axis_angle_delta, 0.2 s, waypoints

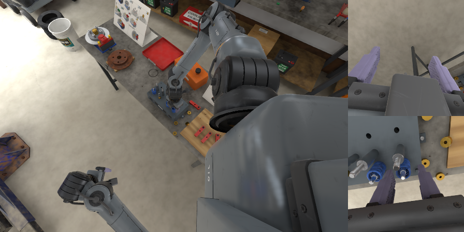R 198 -472 129, 1 1 -100, -77 64 0, 44. L 463 -7 302, 0 0 -100, 0 -100 0, 94. Base. Head -85 68. Camera 165 -57 1019, 3 -37 -93, -100 -9 0

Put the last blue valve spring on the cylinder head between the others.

right position: -1.9 1.7 3.1
left position: 0.0 0.0 0.0
